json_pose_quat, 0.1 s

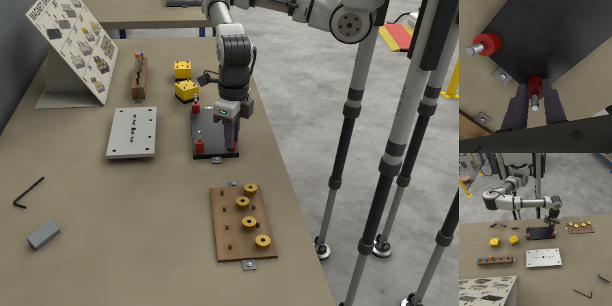R 578 221 39, 1 0 -100, -50 -87 -1, 20. Base. Camera 688 1062 608, -10 -81 -58, -99 11 2
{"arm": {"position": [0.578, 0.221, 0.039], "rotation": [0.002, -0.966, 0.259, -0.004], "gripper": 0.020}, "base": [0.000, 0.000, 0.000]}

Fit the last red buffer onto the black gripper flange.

{"arm": {"position": [0.578, 0.221, 0.037], "rotation": [0.002, -0.966, 0.259, -0.002], "gripper": 0.032}}
